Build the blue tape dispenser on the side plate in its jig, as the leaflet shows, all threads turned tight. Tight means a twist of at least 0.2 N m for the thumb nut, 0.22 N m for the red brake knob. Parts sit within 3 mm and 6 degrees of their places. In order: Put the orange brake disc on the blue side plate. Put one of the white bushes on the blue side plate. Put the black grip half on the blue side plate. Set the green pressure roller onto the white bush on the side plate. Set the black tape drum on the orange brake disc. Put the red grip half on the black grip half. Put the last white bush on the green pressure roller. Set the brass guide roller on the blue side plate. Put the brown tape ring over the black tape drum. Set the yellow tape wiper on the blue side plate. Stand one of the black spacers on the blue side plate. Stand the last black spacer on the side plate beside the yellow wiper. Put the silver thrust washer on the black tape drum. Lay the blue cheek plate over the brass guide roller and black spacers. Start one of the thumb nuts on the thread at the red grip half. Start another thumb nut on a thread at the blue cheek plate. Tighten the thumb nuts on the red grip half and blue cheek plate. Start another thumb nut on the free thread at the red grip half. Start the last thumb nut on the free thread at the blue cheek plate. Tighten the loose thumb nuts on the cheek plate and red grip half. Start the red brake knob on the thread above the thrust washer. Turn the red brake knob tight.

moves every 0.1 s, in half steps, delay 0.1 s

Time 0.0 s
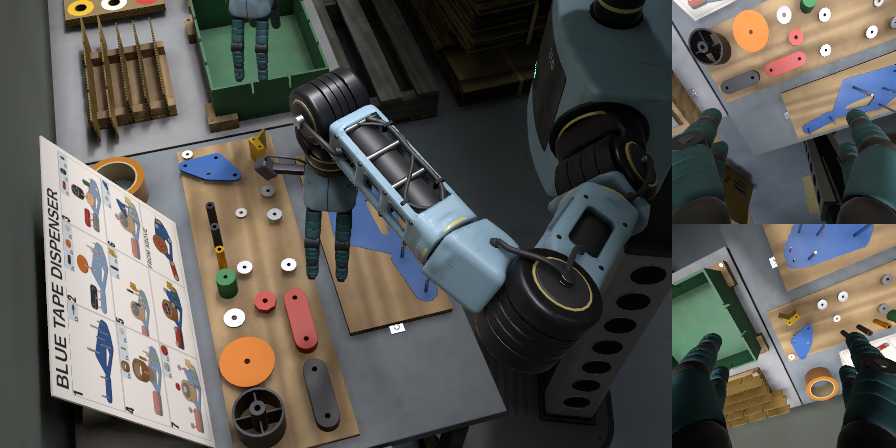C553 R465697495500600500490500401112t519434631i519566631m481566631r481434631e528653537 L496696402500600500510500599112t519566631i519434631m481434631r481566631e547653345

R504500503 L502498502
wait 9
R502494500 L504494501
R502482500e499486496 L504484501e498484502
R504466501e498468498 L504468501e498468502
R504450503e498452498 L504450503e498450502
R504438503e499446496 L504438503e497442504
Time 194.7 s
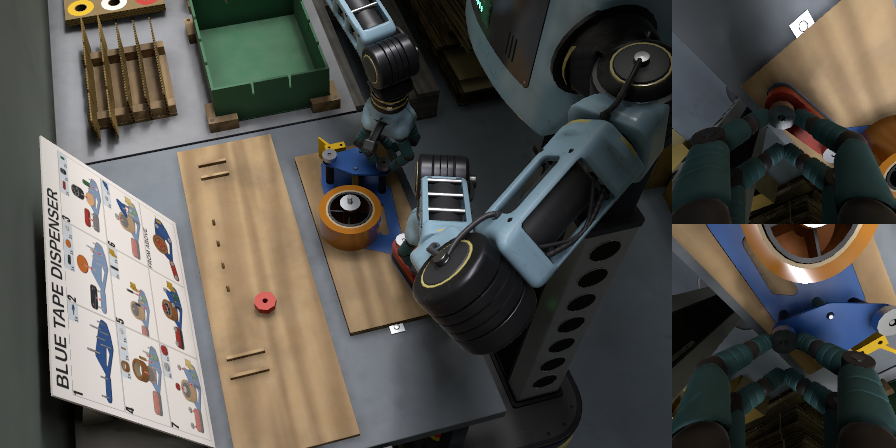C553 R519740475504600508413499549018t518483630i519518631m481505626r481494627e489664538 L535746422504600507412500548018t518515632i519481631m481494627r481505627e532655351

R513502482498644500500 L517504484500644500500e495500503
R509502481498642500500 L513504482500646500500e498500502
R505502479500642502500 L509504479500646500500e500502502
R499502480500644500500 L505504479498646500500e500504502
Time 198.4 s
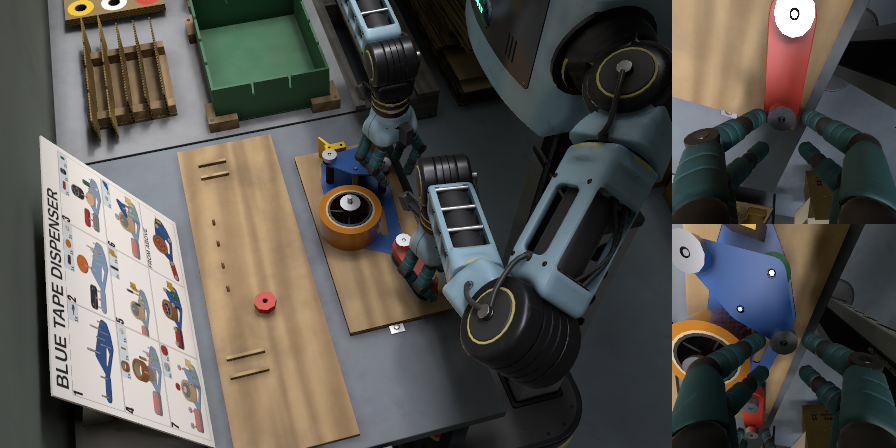C553 R520740467505600494577500563032t519476631i519524631m481523631r481476631e502678545 L536746415505600493577500563032t518524631i519476631m481477631r481523631e545667347

R511498518500362500500 L511498520500362502500
R507498519500362500500 L505500521500362500500
R503500521500362500500 L501500520502362500500
R498500522502362498500 L497500520502362500500
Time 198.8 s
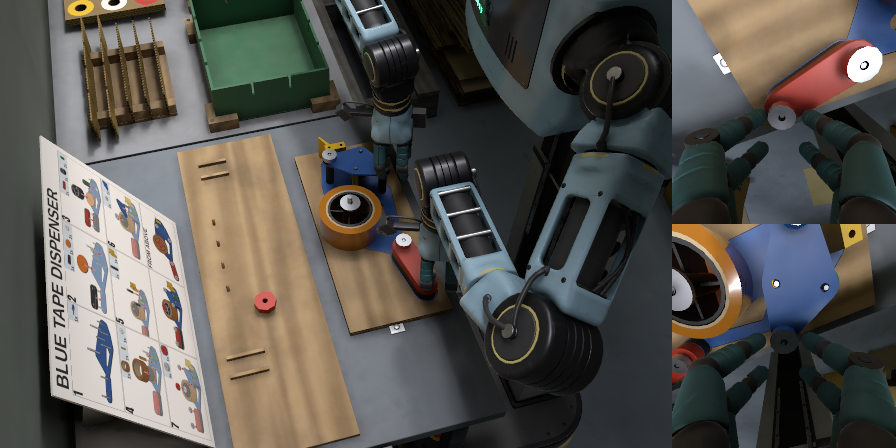C553 R522740471508600499505500600032t519476631i519524631m481524631r481476631e497673543 L538746418509600499505500600032t518524631i519476631m481476631r481524631e552673347

R495500519502362498500e465462478 L495500519500360502500
R491498517502360500500 L491500517500360500500
R488498514500360500500 L488500514500362500500
R484498512500362500500 L484500510500362500500
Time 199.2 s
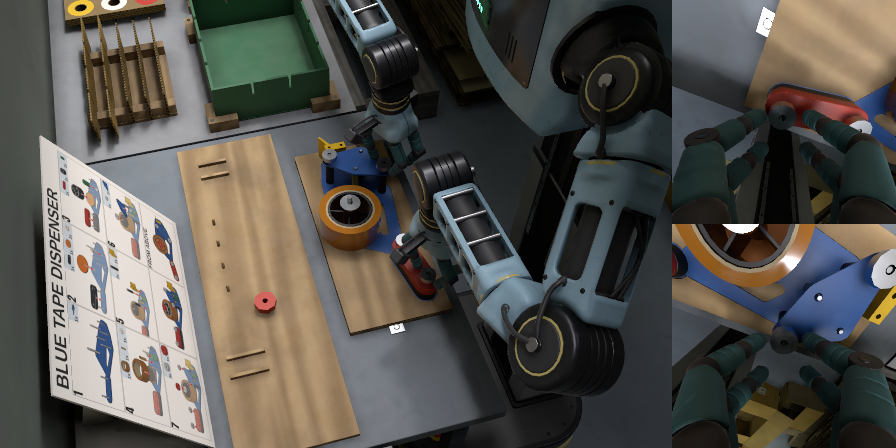C553 R520740474505600506429499570032t519476631i519524631m481524631r481476631e491667540 L536746421506600506428500570032t518524631i519476631m481476631r481524631e559678348

R482498509502362498500 L483500505500362500500
R481498505502362500500 L481498503500362500500e533520509
R482500499502362500500 L482498499500362502500e533520511
R483500495500362500500 L483500495500362502500
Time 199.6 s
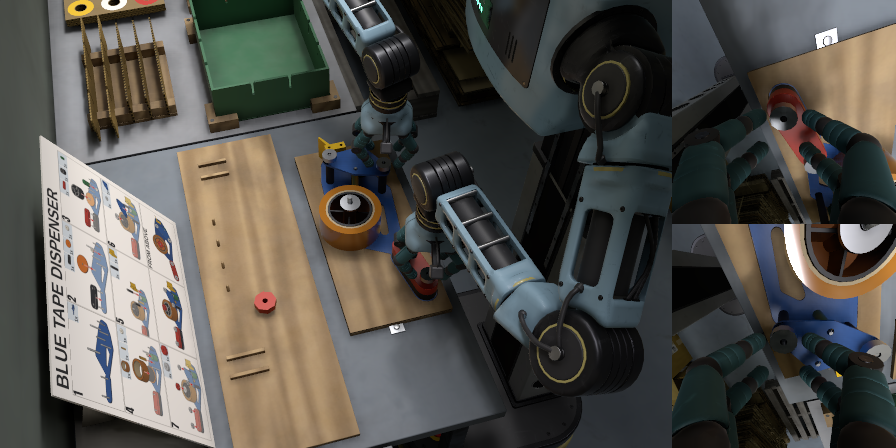C553 R517739475499600509400499494032t519476631i519524631m481524631r481476631e486660536 L533746422500600509400500494032t518524631i519476631m481476631r481524631e566682349

R483500491502362498500 L485500492500360500500
R486498488502362498500 L488500488500360500500
R488498486502368500500 L492500487500368500500
R494498489500408500500 L496500489500408502500
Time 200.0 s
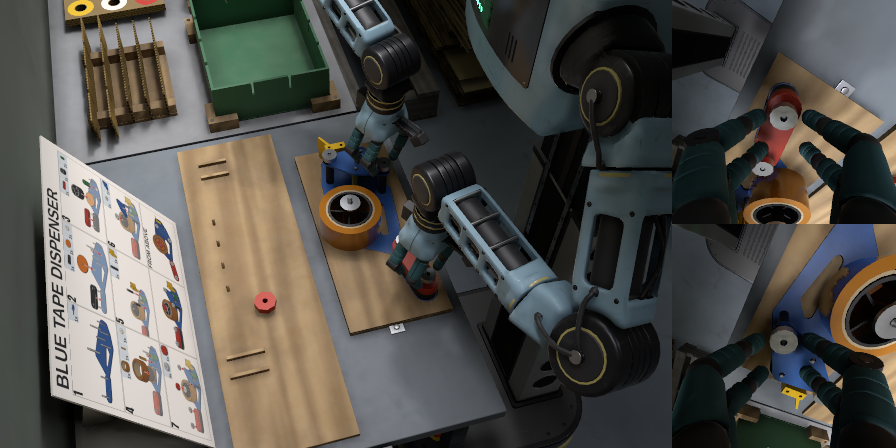C553 R513740474493600506438500422032t519476631i519524631m481524631r481476631e482653530 L530746421494600505438500421032t518524631i519476631m481476631r481524631e572686352

R499500496500452500500
hold
L502498502500498500500
hold
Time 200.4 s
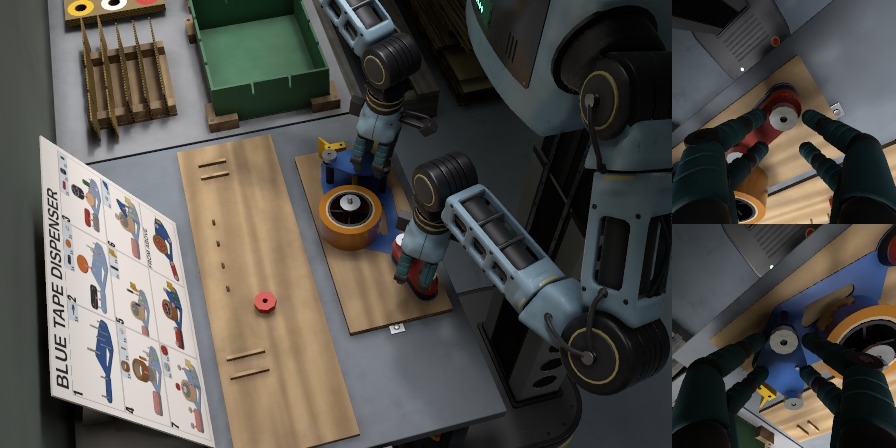C553 R513740473491600503465500406032t519476631i519524631m481524631r481476631e480649527 L529746419492600503465500406032t518524631i519476631m481476631r481524631e576688354

hold
R502498500t500505500i500495500m500495500r500505500 Lt500496500i500505500m500505500r500495500
R502498500500502500500 L500500502
Rt500505500i500495500m500495500r500505500 Lt500496500m500505500
R502500500500504500500t500505500i500495500m500495500r500505500 L500500502500504500500t500496500i500505500m500505500r500496500
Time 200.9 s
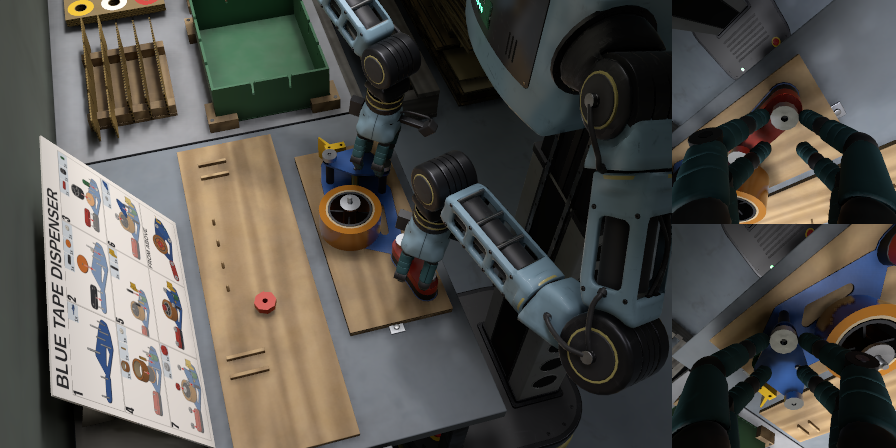C553 R513739473492600503464500407024t519480631i519521631m481520631r481480631e480649527 L529746419492600503464500407025t518521631i519480631m481480631r481520631e576688354

R502500502500508500500t500503499i500496499m500496499r500504499 L502500502500508500500t500496500r500496500
R504500503500520500500t500508497i500487496m500488496r500512496 L504500503500520500500t500496499i500506498m500506498r500494498
R507500507500558500500t500514494i500479491m500481491r500519491 L507500507500558500500t500491496i500515494m500514494r500486494
R510500512500598500500t500515493i500477489m500480490r500520490 L510500512500598500500t500485494i500523489m500521490r500479490
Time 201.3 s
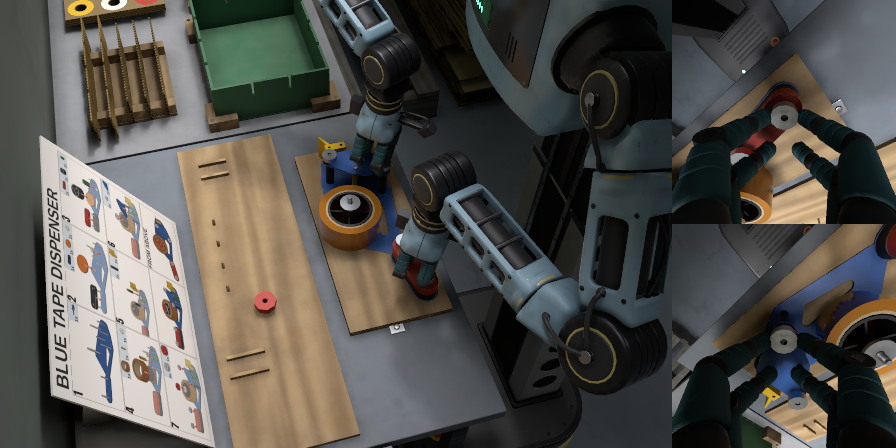C553 R513740473492600504457500410020t519482631i519518631m481512629r481488629e481649527 L529746420492600504457500410020t518519631i519482631m481486630r481515630e575688354

R514500514498624502500t500517494i500476489r500515493 L516500515500624500500r500483492
R518500513498634502500t500516494m500488495r500512495 L518500513500634502500t500484494i500524489m500512494r500488494e457474477
R521500507500638502500 L521500507500638500500r500489495
R522500503500638500500 L522500503500638500500
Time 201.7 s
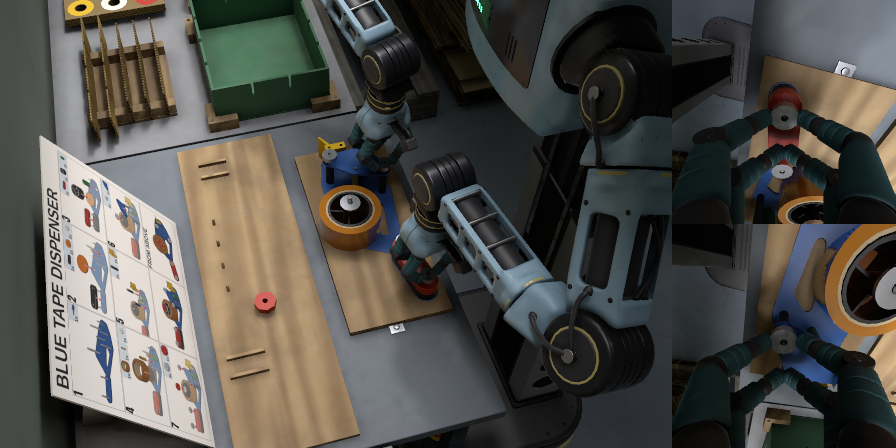C553 R515740475496600508408500461018t519483630i519517631m481506627r481495627e484656533 L531746422496600508408499461018t518517630i519483630m481495626r481506626e570685351

R522500500500638500500e524536526 L520500499500638500500
R521500497500638500500e524532526 L521500495500638500500
R520500491500638502500 L520500491500638500500
R518500489500638502500 L516500488500638500500
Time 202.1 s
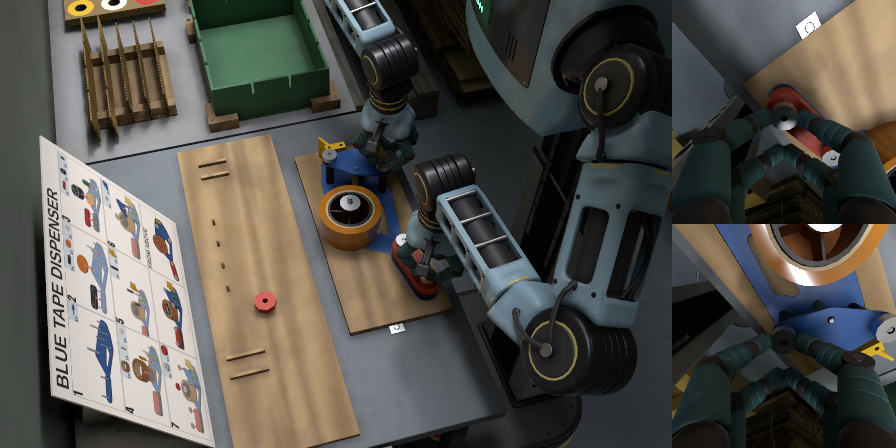C553 R519740475504600508410500543018t518483630i519517631m481506627r481494627e488663537 L535746422503600508410499543018t518517630i519483630m481495627r481506627e563680348

R514502486498638502500 L512500486500638500500
R513502484498638502500t500515494i500477490m500490494r500511494 L511500483500640500500
R507502481498638502500 L507500481498640500500
R503500480500638500500 L501500480498638500500
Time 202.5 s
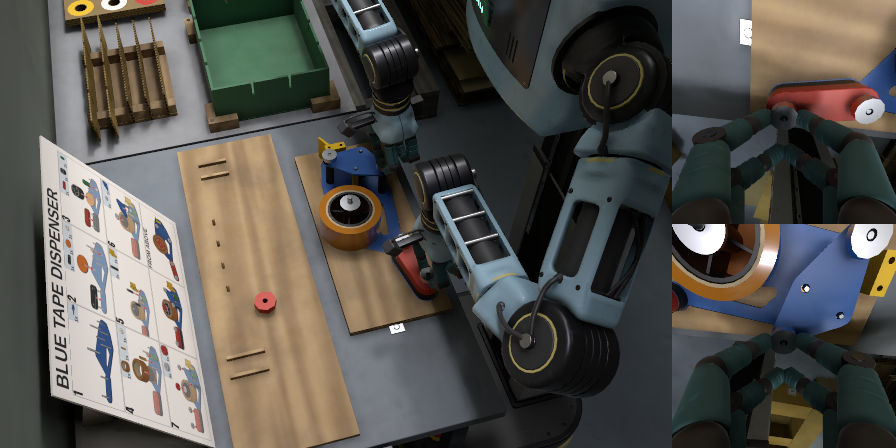C553 R521740472508600503471500596018t518483630i519517631m481506627r481494627e493669541 L538746419508600503471500596018t518517630i519483630m481495627r481506627e557676347

R499502482500638500500 L497500481500638500500e456468499
R495502481500638500500t500515494i500476489m500489494 L493502483500638500500
R490502484498640502500 L488500484500638500500
R488502486498640502500e530526513 L486500488500638500500
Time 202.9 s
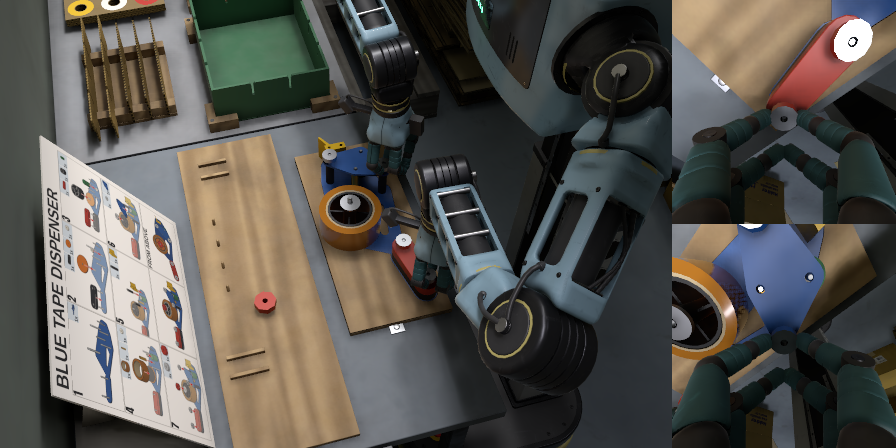C553 R521740468507600496552499586018t518483630i519518631m481506627r481494627e499675544 L537746415507600496552500585018t518517630i519483630m481495627r481506627e550671346

R485500490498638502500e531524511 L483500491500638500500
R483500493500638500500 L481500495498640500500
R482500497500638500500 L480500499498640500500
R482500501498638502500 L479500503498638500500
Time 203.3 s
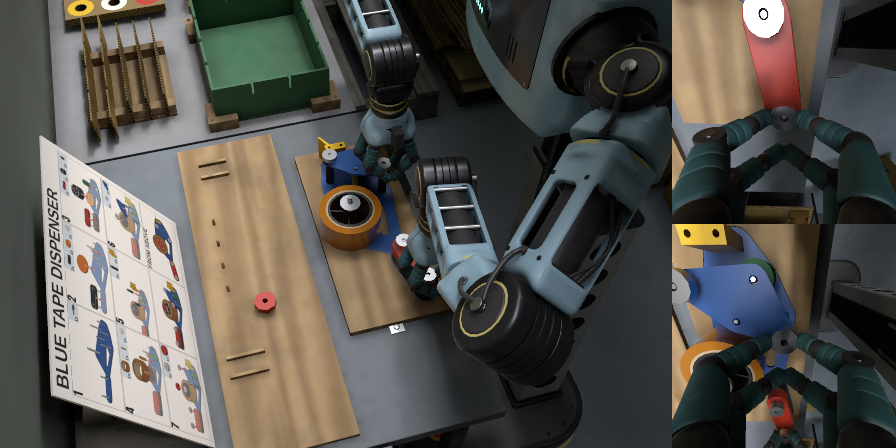C553 R518740466502600492598500518018t518483630i519517631m481506627r481494627e505680546 L534746413501600492598500518018t518517630i519483630m481495627r481506627e542665347

R483500505498638502500 L481500507500638500500
R484500510500638502500 L482500511500638500500
R486500512500638502500e540526500 L485500516500638500500
R490500515500630502500e538524500 L487500516500630500500
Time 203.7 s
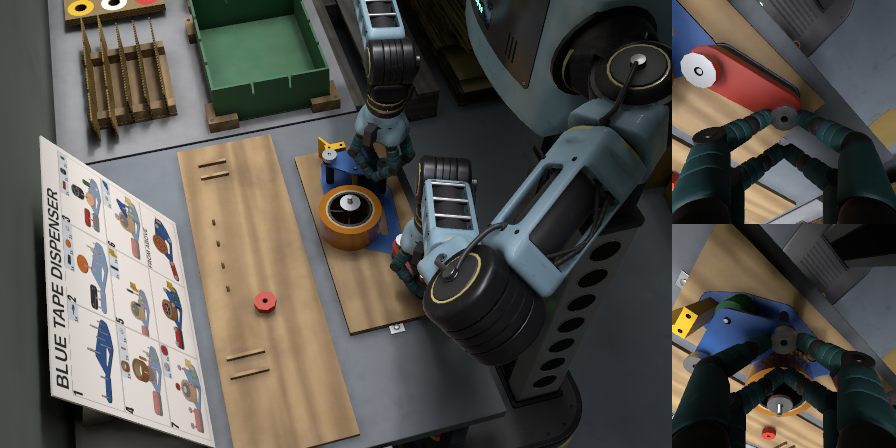C553 R514740467495600494579500439018t518483630i519517631m481506627r481494627e512685547 L530746414495600493580500439018t518517630i519483630m481495627r481506627e535658349

R494500511500592502500 L494500513500592500500
R499500508500548500500 L497500508500548500500
R500500502500516500500
hold
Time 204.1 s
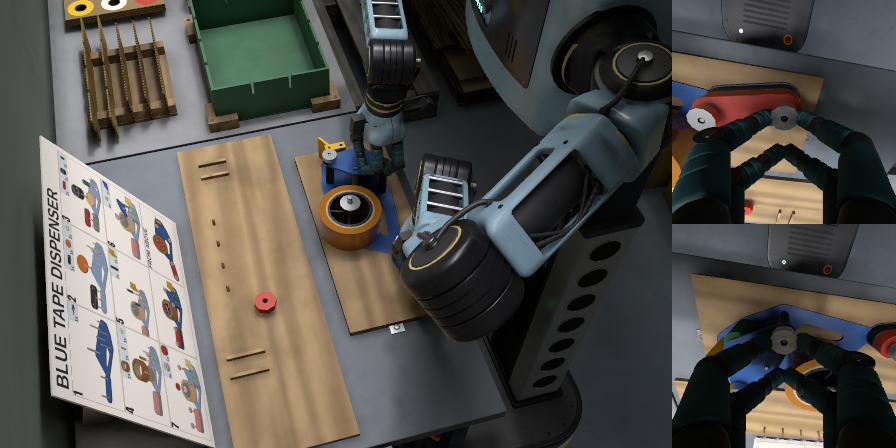C553 R513740469492600497540500408018t518483630i519517631m481506627r481494627e518688547 L529746416492600497540500408018t518517630i519483630m481495627r481506627e529652353

R502500500
Rt500512496i499481492m500491495r500509495 Lt500489496i500518493m500509496r500491496
Rt500504499i500493498m500497499r500503499 Lt500496499i500506498m500503499r500497499
R502500500500498500500t500499500i500501500m500501500r500499500 L502500500500498502500t500501500i500499500m500499500r500501500
R502500500500494500500t500497500i500503500m500503500r500497500 L502500500500494502500t500503500i500497500m500497500r500503500
R502500498500482500500t500495500i500505500m500505500r500495500 L504500499500482500500t500504500i500495500m500495500r500505500
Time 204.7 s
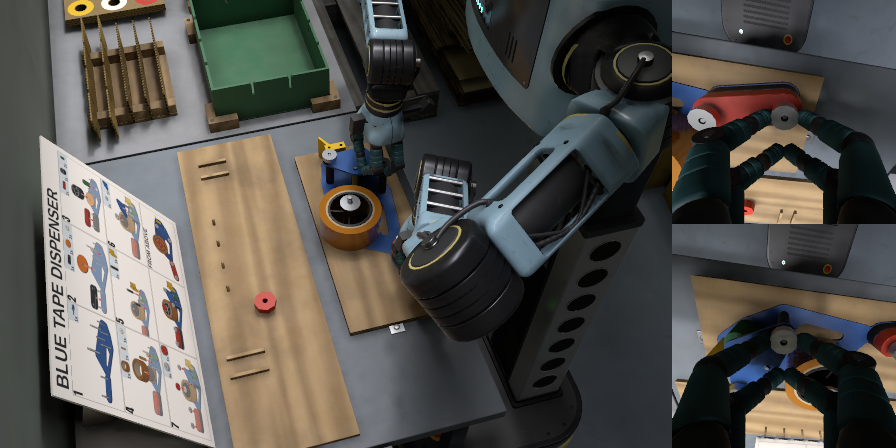C553 R513740469492600497540500408021t518481631i519519631m481507628r481493628e518688547 L529746416492600497540500408021t518519631i519482631m481493627r481507627e529652353

R507500493500444500500t500494500i500506500m500512502r500488502 L507500495500444500500t500506500i500494500m500489502r500511502
R512500490500404500500t500496500i500504500m500513503r500487503 L512498490500404500500i500496500m500488503r500512503
R516498488500376500500t500499501i500501500m500511503r500489503 L516498488500374500500t500501500m500489503r500511503
R518498489500366500500m500507502r500493502 L518500489500364500500m500493502r500507502
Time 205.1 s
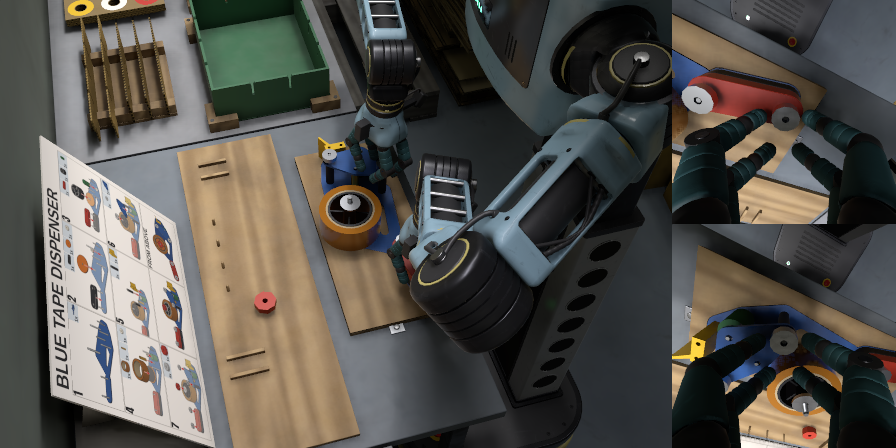C553 R514740468494600494571500430032t518476631i519524631m481518630r481482630e515686547 L530746415494600494571500430032t518525631i519476631m481483629r481517629e532655351

R519498493500362500500t500501500r500496501 L522500491500362500500m500495501r500505501
R521500497500362500500e454468495 L521500495500360502500
R522500502500362500500 L522500502500360502500
R521500505500362500500m500501500r500499500 L521500505500360502500
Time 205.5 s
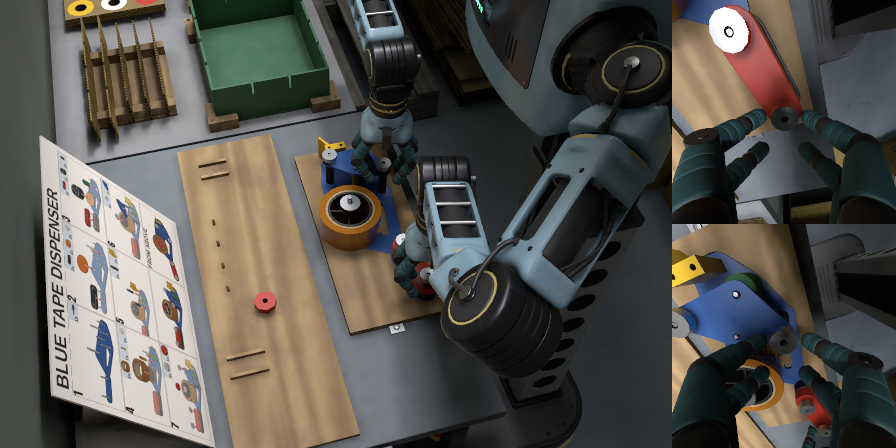C553 R517740467500600492600501505031t518477631i519524631m481523631r481477631e508682547 L533746414500600491600500506031t518524631i519476631m481477631r481523631e540662348

R519498509500362498500 L521500509502362500500
R516498513500362498500 L518500513502362500500
R514498516502362498500 L516500517500362500500
R511500518502362500500 L511498518500360500500
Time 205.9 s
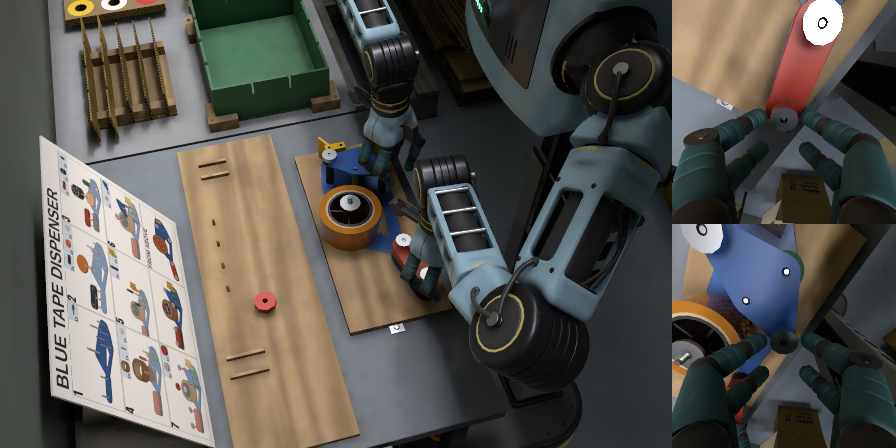C553 R520740468506600495563500578031t518477631i519524631m481524631r481477631e501677545 L536746415507600495562500579031t518524631i519476631m481477631r481523631e547669346

R507500519500362500500 L507498519500360500500e534526501
R503500521500362500500e464464482 L503500521500362500500e534524501
R499498520500362498500 L498500522500362500500e534524503
R495498519502362498500 L495500519500362500500
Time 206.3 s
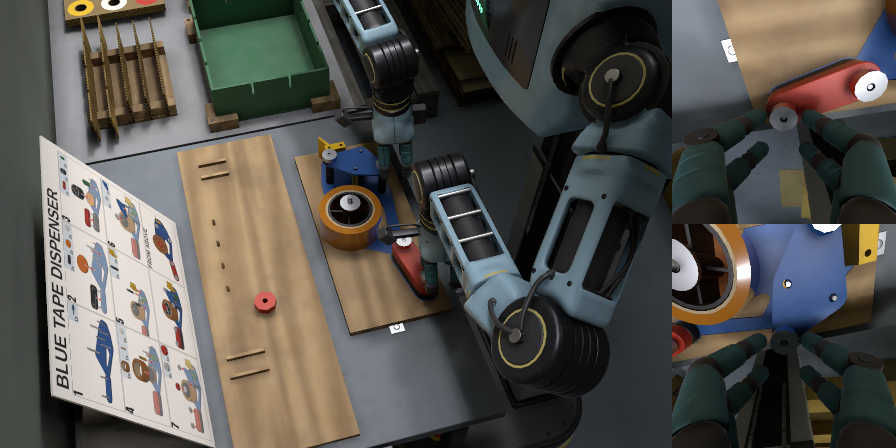C553 R521740472508600501485500599031t518477631i519524631m481524631r481476631e496671543 L537746419509600502482500598031t518524631i519476631m481477631r481523631e554674346

R491498517502362498500 L491500517500360502500
R489498517500362500500 L488500514500360502500
R486498512500362500500 L486498512500360500500
R482500509500362500500 L483498507500362500500
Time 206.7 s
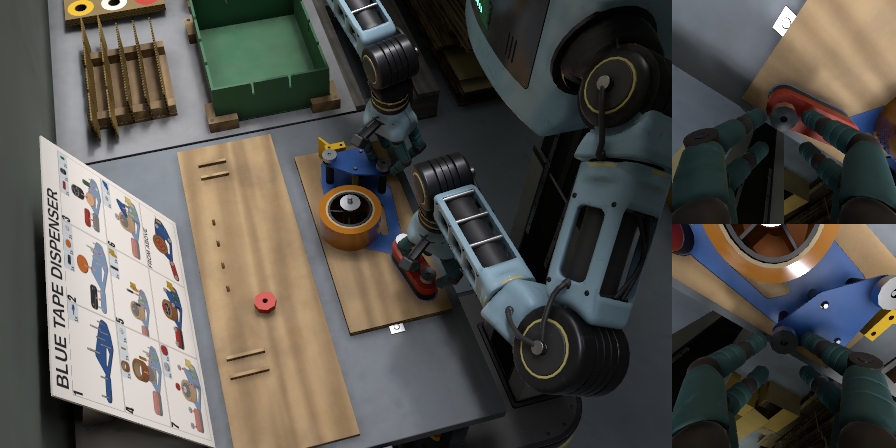C553 R520740475504600507416500555031t518477631i519524631m481524631r481476631e490665539 L535746422504600507415500552031t518524631i519476631m481477631r481524631e561679348

R481500503502362500500 L481500503500362500500
R480500499502362500500 L482500499500360502500
R483498495502362500500 L483500495500360502500
R483498493502362498500 L485500492500360502500e536522516
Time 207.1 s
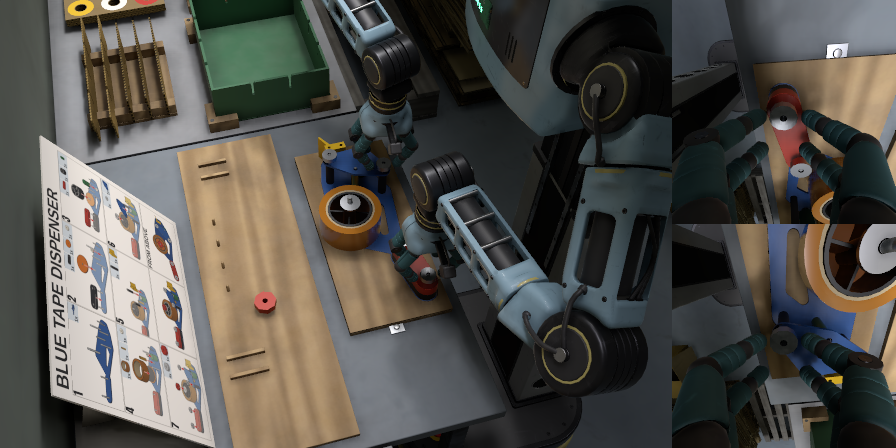C553 R516740475497600508403499474031t518477631i519524631m481524631r481476631e485659534 L532746422497600508404500471031t518524631i519476631m481477631r481524631e567683350

R487498490502362498500 L488500488500362500500
R488500486500370498500 L490500486502368500500
R494500489500408500500 L494498489500408500500
L497498495500452502500
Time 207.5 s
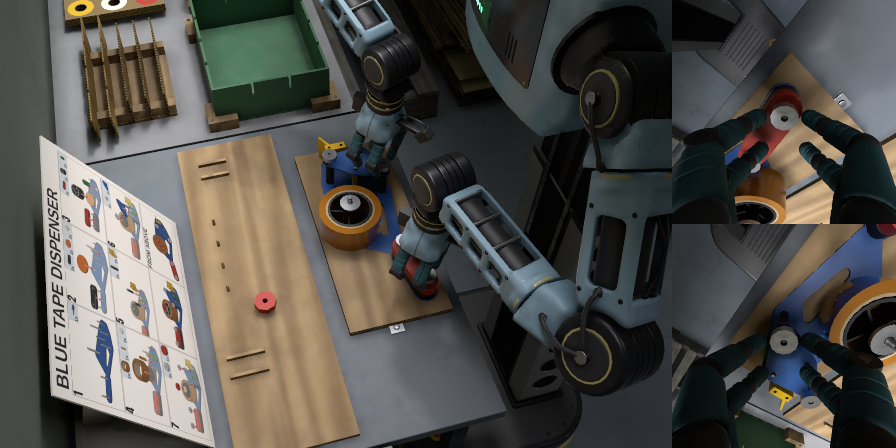C553 R513740473492600504452500412031t518477631i519524631m481524631r481476631e481651529 L529746420492600504456500410031t518524631i519476631m481477631r481524631e574687353

L500498500
R502498502500498500500 L502500502
hold
hold
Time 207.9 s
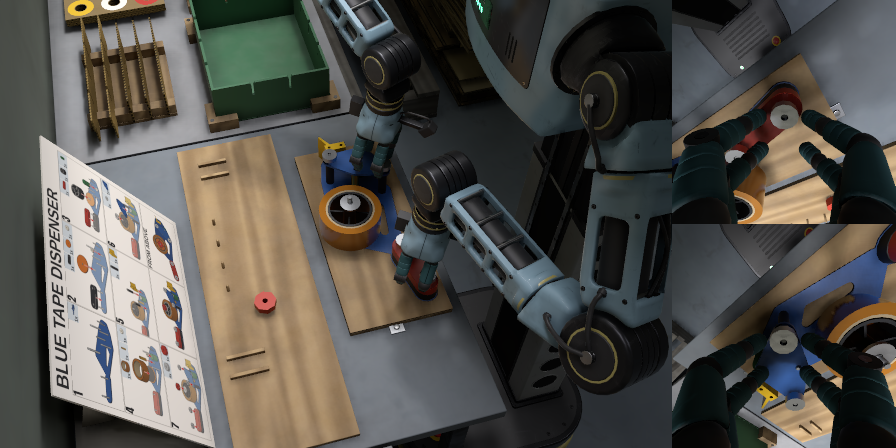C553 R513740473492600503463500407031t518477631i519524631m481524631r481476631e480649527 L529746419491600503468500405031t518524631i519476631m481477631r481524631e576688354

R502500500
hold
Rt500504500i500495500m500495500r500505500 Lt500496500i500504500m500504500r500496500
hold
Rt500504500i500495500r500505500 L502500500500502500500i500504500
R502500500500502500500t500504500i500495500m500495500r500505500 Lt500496500i500504500m500504500r500496500
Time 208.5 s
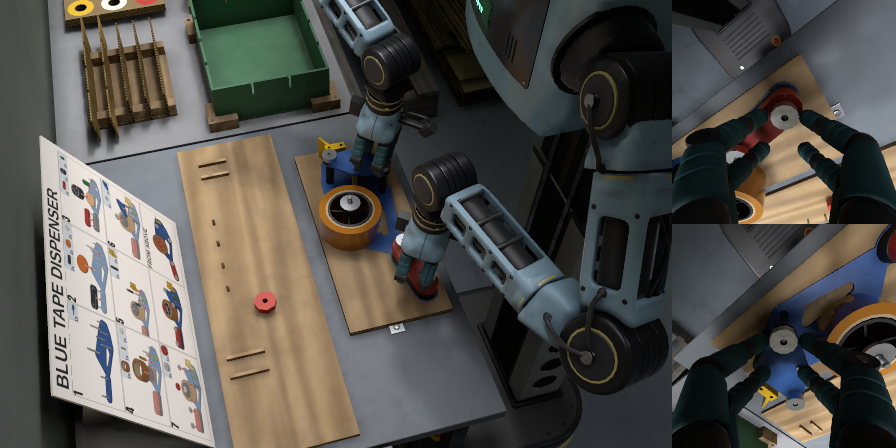C553 R513740473492600503463500407025t518479631i519521631m481521631r481479631e480649527 L529746419491600503467500406026t518521631i519478631m481479631r481521631e576688354

R502500502500506500500i500495499m500495499r500505499 L502500500500506500500i500504500m500504500r500496500
R502500502500512500500t500508497i500486495m500487495r500513495 L504498503500510500500t500501500i500501500m500501500r500499500
R503500505500538500500t500514494i500478490m500480491r500520491 L505498505500538500500t500496499i500508498m500507498r500493498
R509500509500578500500t500515494i500477489m500481491r500519491 L508500511500578500500t500489496i500517493m500515494r500485494
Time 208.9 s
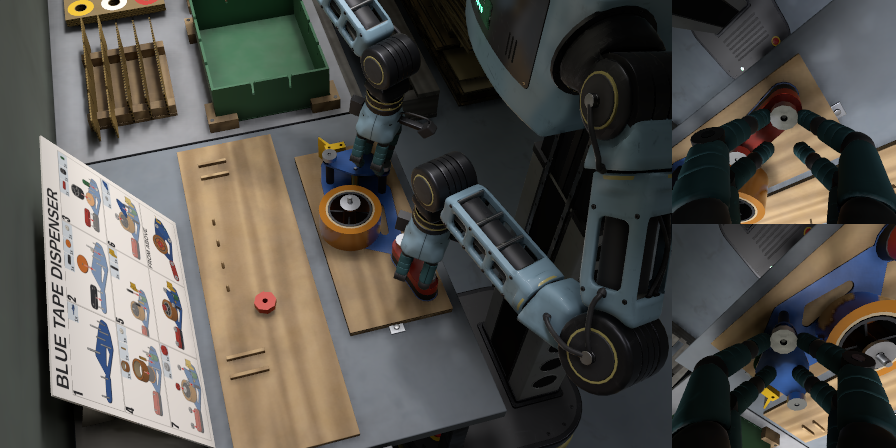C553 R513740473492600504460500408020t518482631i519518631m481514630r481486630e481649527 L529746419491600503464500407022t518519631i519481631m481483631r481517631e576688354

R512500512500612500500t500516494i500476489m500487494r500513494 L512500514500614500500t500484494i500522490m500521490r500479490
R516500513500630502500 L516500515500632500500m500516492r500484492
R520500511500636502500 L518500511500638500500t500484494i500523490m500511495r500489495
R521500507500638502500 L521500507500638500500
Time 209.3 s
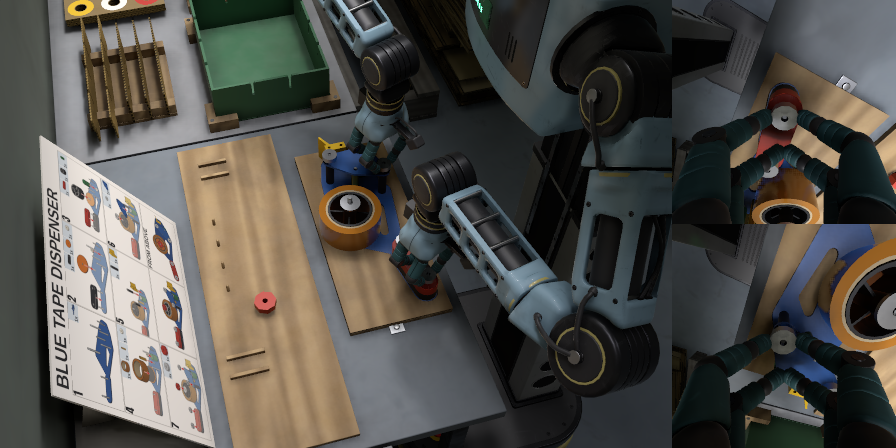C553 R514740475495600508417500445018t518482630i519517630m481506627r481495627e483655532 L530746422495600507419500441018t518518630i519483630m481494626r481506626e571685351

R522500503498638502500e524536528 L522500503498638500500e456472483
R523500498498638502500 L522500500500638500500
R521500493498638502500 L521500493500640500500
R520500491500638500500 L520500491500640500500
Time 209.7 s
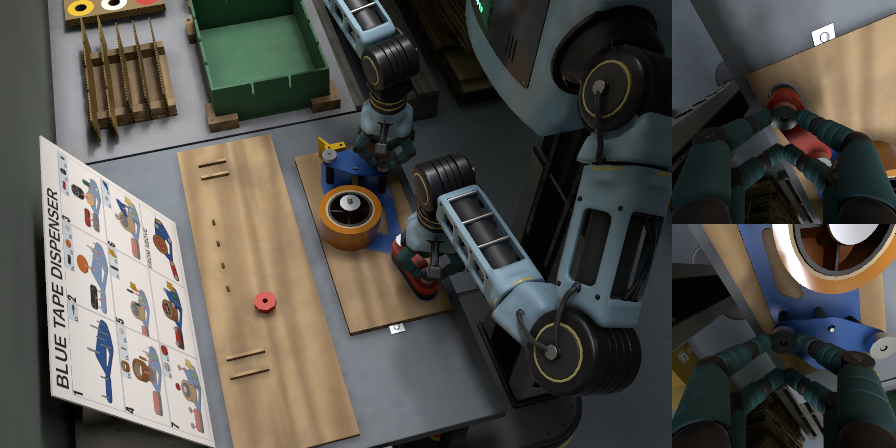C553 R518740475502600509403499525018t518483630i519517631m481506627r481495627e488662537 L534746422501600508402499521018t518517630i519483630m481494627r481506627e564681349

R516500486500638500500 L516500486500640500500
R513500484500638500500 L513500484500638500500
R509500481500638502500 L509500481500638500500
R505502481500638502500 L505500481500638500500
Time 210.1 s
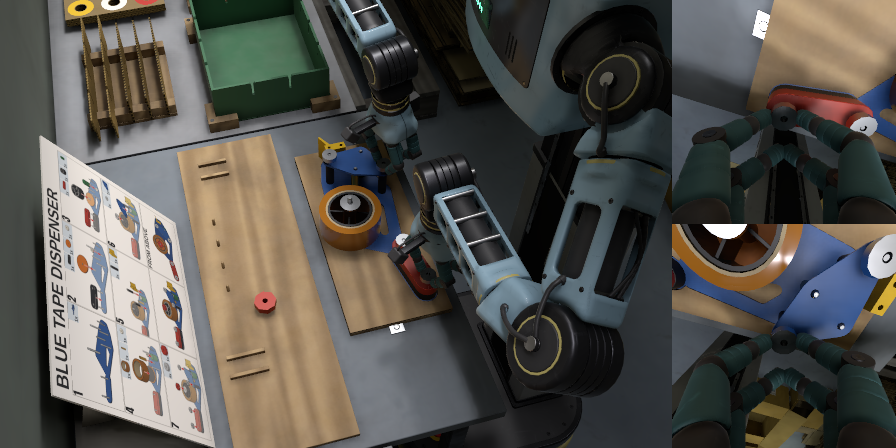C553 R521740473507600505453499588018t518483630i519517631m481506627r481495627e493669541 L537746420507600504451500587018t518517630i519483630m481494627r481506627e558676347

R501502480498638502500 L501502480498640500500
R497502481498636502500e530526517 L497502481498640500500
R493500483498636502500e528526515 L493502483498640500500e453468501
R488500484500638500500e529526511 L488500484500638500500e453464503
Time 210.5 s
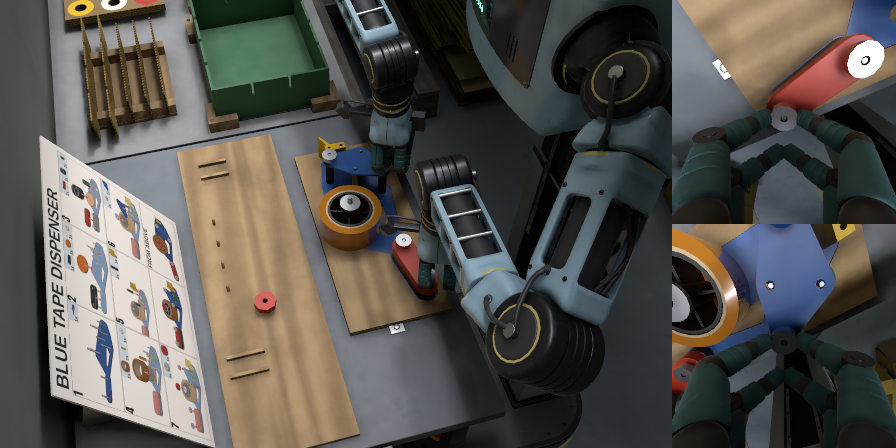C553 R521740469507600497534500594018t518483630i519517631m481506627r481495627e499674544 L537746416507600497532500595018t518517630i519483630m481494627r481506627e551672346

R486502488500638500500 L486500488500638500500
R483502491498638500500 L483500491498638500500
R483500495498638502500 L481500495498640500500
R482500499500638502500 L480500499498640500500
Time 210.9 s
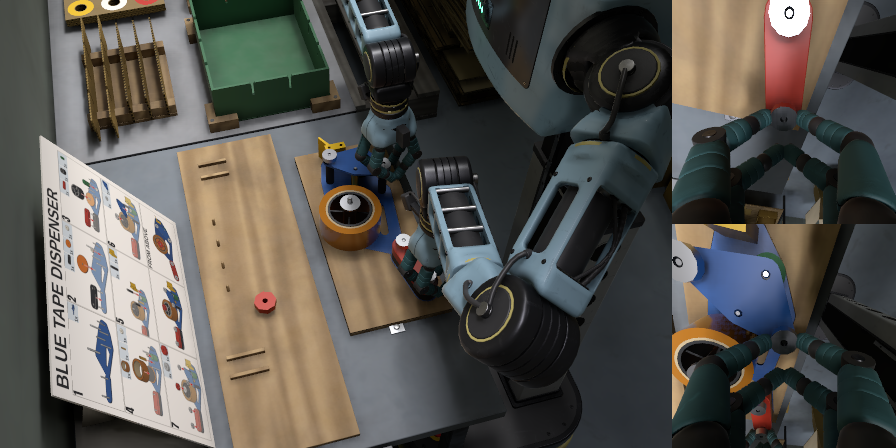C553 R519740467503600493593500538018t518483630i519517631m481506627r481495627e504679546 L535746414502600492592501539018t518517630i519483630m481494627r481506627e543665347

R481500503500638502500 L481500503498640500500
R483500507500638502500 L483500507498638500500
R484500512500638502500e538526504 L484500512498638500500
R488500514500638502500e538524502 L485500516498638500500
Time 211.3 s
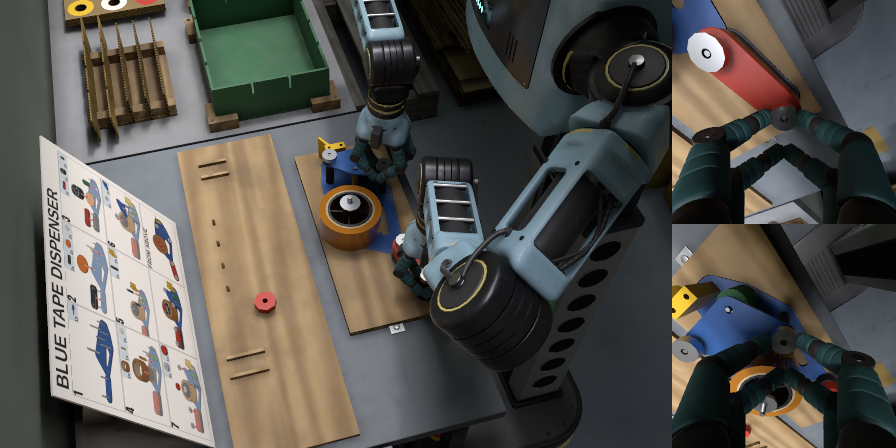C553 R515740467496600493590500457018t518483630i519517631m481506627r481495627e512684547 L531746414495600492590501457018t518517630i519483630m481494627r481506627e535659349

R492500513500612502500 L490500515500614500500
R496500510498568502500 L494500509500570498500
hold
R500500502500508500500
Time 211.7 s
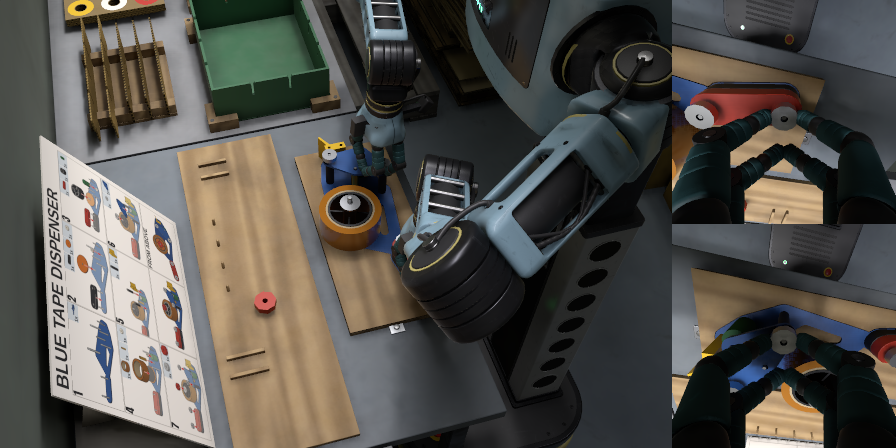C553 R513740469492600497542500409018t518483630i519517631m481506627r481495627e517688547 L529746416492600497542501409018t518517630i519483630m481494627r481506627e529652353

hold
hold
R502500500
hold
hold
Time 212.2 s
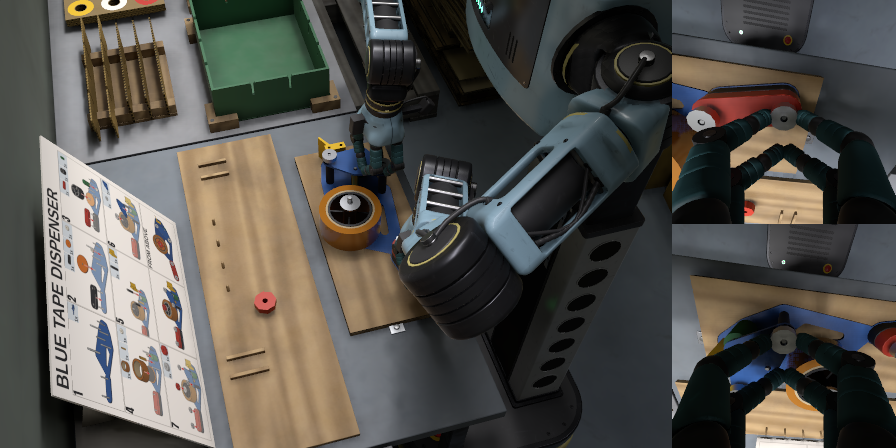C553 R513740469492600497539500408018t518483630i519517631m481506627r481495627e518688547 L529746416492600497539500408018t518517630i519483630m481494627r481506627e528651353

L500502502
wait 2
Rt500512496i499481493m500491496r500509496 Lt500489496i500518493m500508496r500492496
R502500500500498500500t500504499i500493498m500497499r500503499 L500500502500498502500t500496499i500506498m500503499r500497499
R502500500500494500500t500499500i500501500m500501500r500499500 L502500500500494502500t500501500i500499500m500499500r500501500
R502500498500482500500t500497500i500503500m500503500r500497500 L502500498500482502500t500503500i500497500m500497500r500503500
R505500493500444500500t500495500i500505500m500505500r500495500 L507500495500444500500t500504500i500495500m500495500r500505500
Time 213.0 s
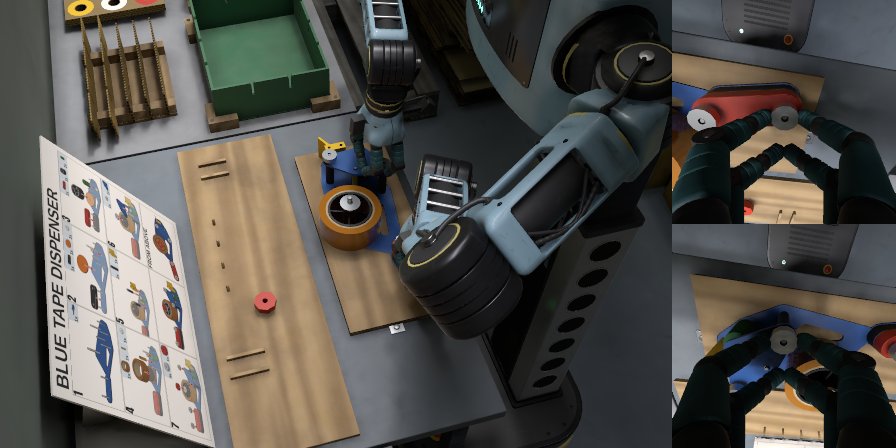C553 R513740469492600497541500409021t518481631i519519631m481507627r481493628e518688547 L529746416492600497541500409021t518519631i519482631m481493627r481507627e528652353

R510500489500404500500t500494500i500506500m500511502r500488502 L510500489500402500500t500506500i500494500m500489502r500511502
R516498488500376500500t500497500i500504500m500512503r500487503 L516500488500372500500i500496500m500488503r500512503
R520498489500366500500i500501500m500511503r500489503 L520500489500362500500t500501500m500489503r500511503
R521498493500362500500m500507502r500493502 L521500493500360500500m500493502r500507502
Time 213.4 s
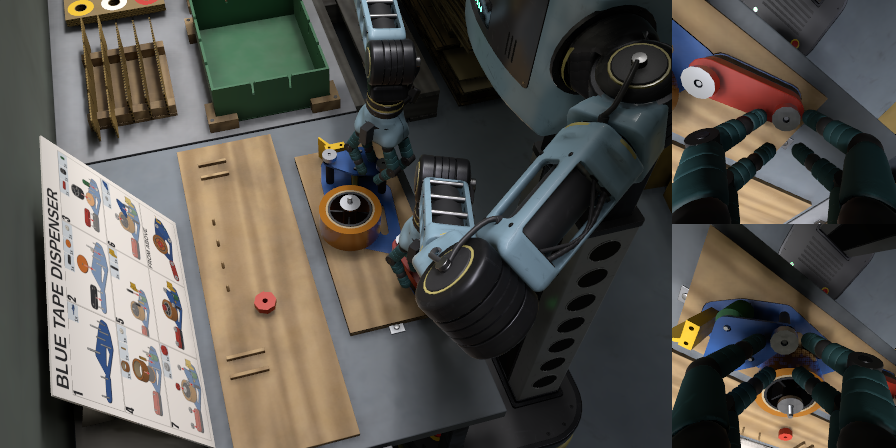C553 R514740467495600493584501445032t518476631i519524631m481517629r481482630e513685547 L530746414495600493584500446032t518525631i519476631m481483629r481517629e533657350

R521500497500362500500m500504501r500496501 L523500496500360500500m500495501r500505501
R520500501500362498500m500503501e457468493 L522500502500360502500m500497501r500503501
R519500505500362498500e457468489 L521500505500360502500
R519498509500362500500r500499500e459468489 L521500509500360500500
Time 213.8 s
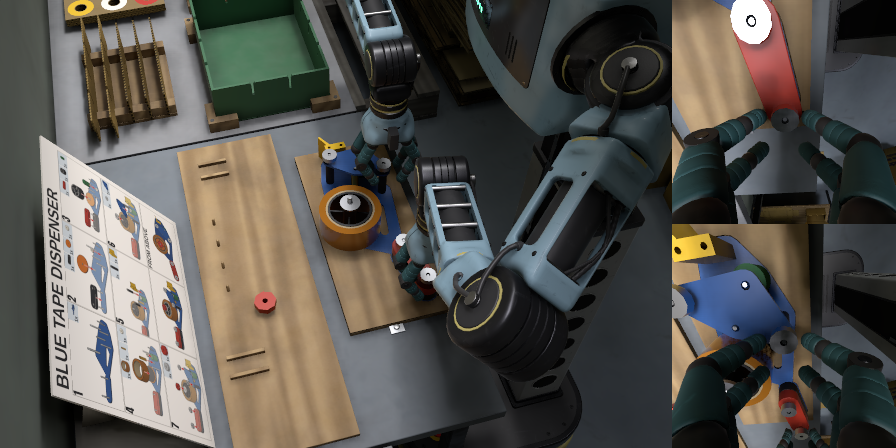C553 R518740467502600492597500526031t518476631i519524631m481523631r481477631e506681546 L534746414502600492596500528031t518524630i519476631m481477631r481523631e541664348

R518498513500362500500 L518500513500360500500
R516498517500362500500 L516500517500360500500
R511498518502362498500 L511498520500360502500
R507500519502362498500 L507498521500360502500
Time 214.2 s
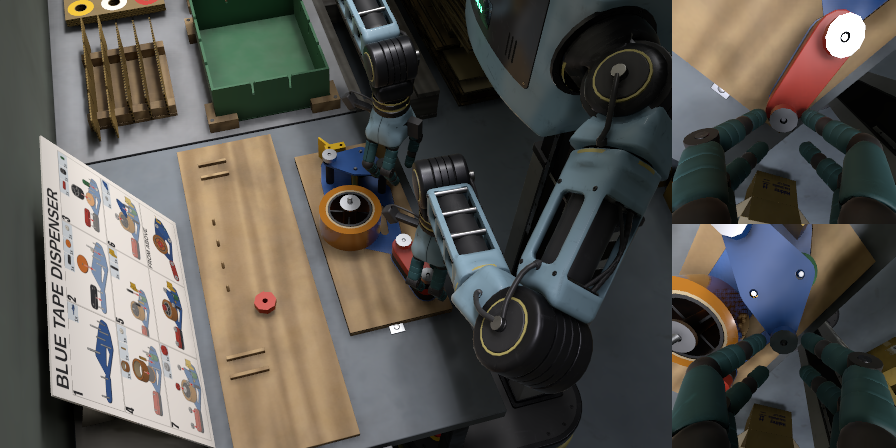C553 R521740469507600496546500589031t518476631i519524631m481524631r481477631e500675545 L537746416508600496542500591031t518524630i519476631m481476631r481524631e549671347

R503500521502362500500 L503500521502360502500
R499500520500362500500 L497500520502360500500
R495498519500362498500 L493500519500360500500
R491498519500362498500e465458478 L489500517500360500500
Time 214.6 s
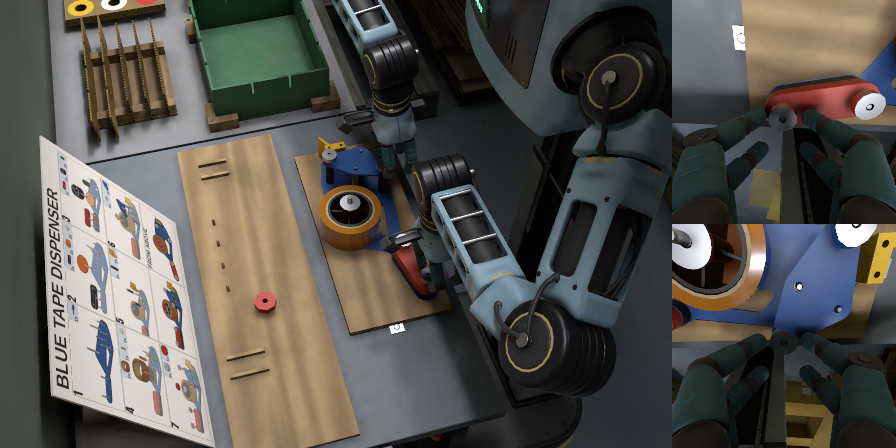C553 R521740472507600503465500594031t518476631i519524631m481524631r481476631e494670542 L537746420508600504460500591031t518524630i519476631m481476631r481524631e556676347

R487498516502362498500e466460474 L488500514500360500500
R484498512500362500500e468458475 L484500510500360500500
R483500507502362500500 L483498507500360500500
R483500503500362500500 L481498503500360502500e535522512
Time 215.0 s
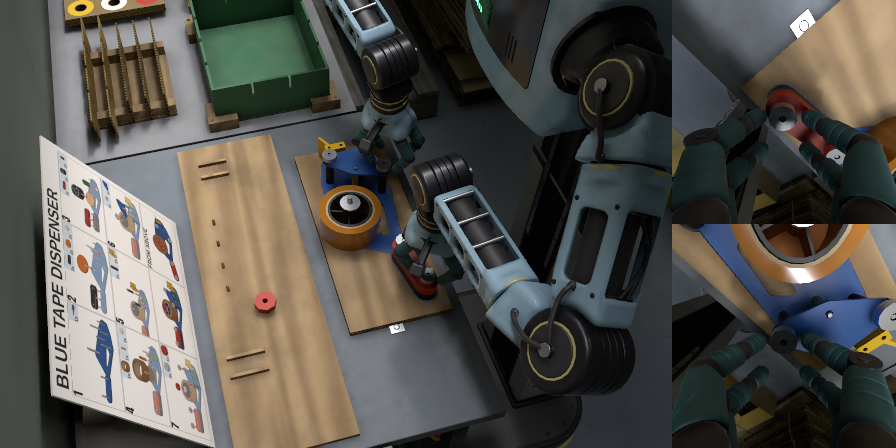C553 R519740475503600508407500536031t518476631i519524631m481524631r481476631e489664538 L534746422503600508405500530031t518524630i519476631m481476631r481524631e563680348

R482500499502362500500 L482500499500358502500e534522514
R482498497502362500500 L483500495500358502500
R483498491502362498500 L485500490500360500500
R486498488502362498500 L488500486500360500500
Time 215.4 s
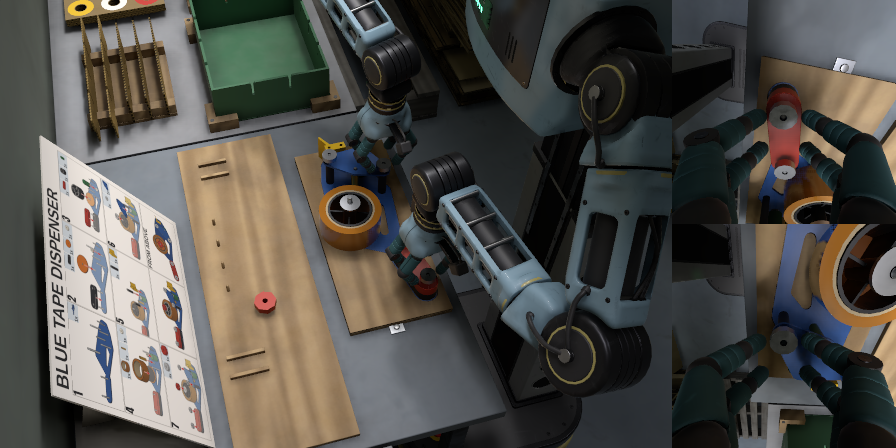C553 R515740475495600508411499455031t518476631i519524631m481524631r481476631e484657533 L530746422495600507415500448031t518524630i519476631m481476631r481524631e569685351

R488500486500370498500 L490500486500368500500
R493500491500410500500 L496500489500406502500
R499500496500454500500 L499498494500452502500
hold
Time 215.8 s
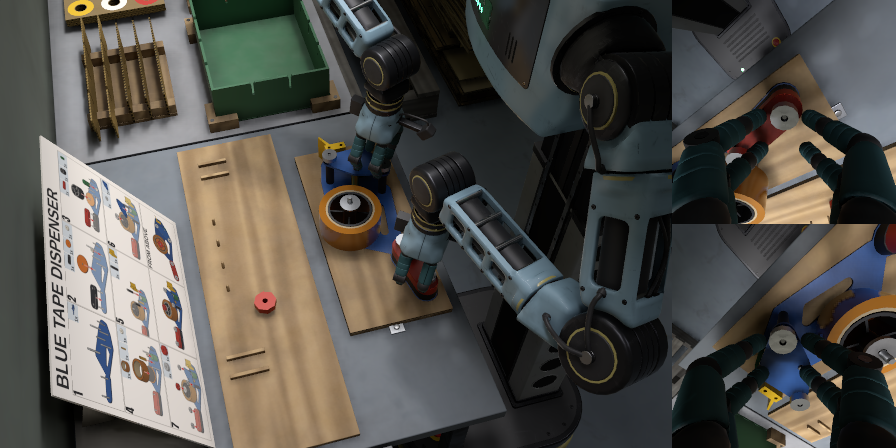C553 R513740473492600504460500409031t518476631i519524631m481524631r481476631e480649527 L529746419492600503469500405031t518524630i519476631m481476631r481524631e576689355

hold
R500498502500500500500
hold
R502498500
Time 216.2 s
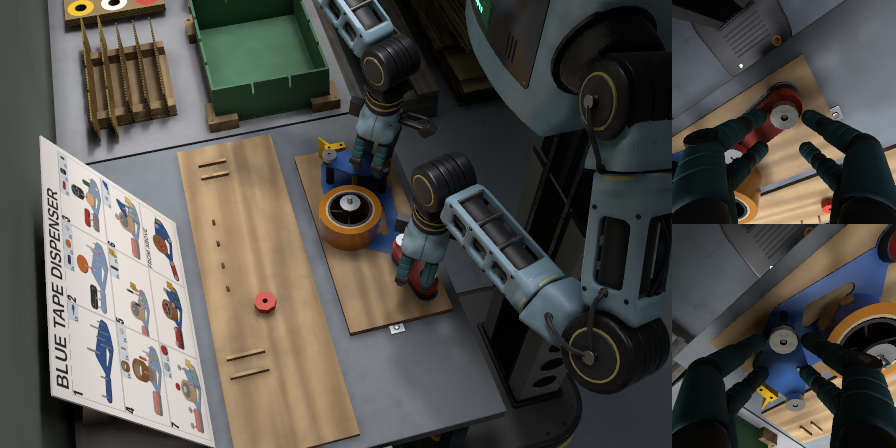C553 R513740473492600503462500407031t518476631i519524631m481524631r481476631e480649526 L529746419491600502472500404031t518524630i519476631m481476631r481524631e577689355

Rt500504500i500495500m500494500r500505500 Lt500496500i500504500m500505500r500495500
hold
Rt500504500i500495500 Lt500496501m500505500r500495500
R502500502500502500500t500504500i500495500m500496500r500505500 Lt500496501i500504501m500505500r500495500
R502500502500504500500t500504500 L502500502500502500500t500496500
